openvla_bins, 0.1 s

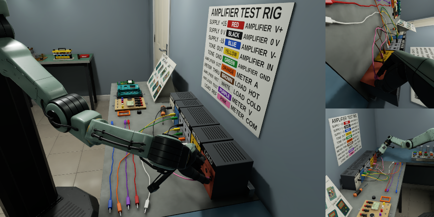R 133 224 654, 69 65 33, -14 -32 94, 3, tips 19 40 148, 22 70 150, 8 54 76, -14 52 67. Base. Camera 576, 1 -90 -44

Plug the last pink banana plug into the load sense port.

123 130 127 127 129 126 9 128 128 128 128 126 128 128 127 139 128 125 138 128 128 128
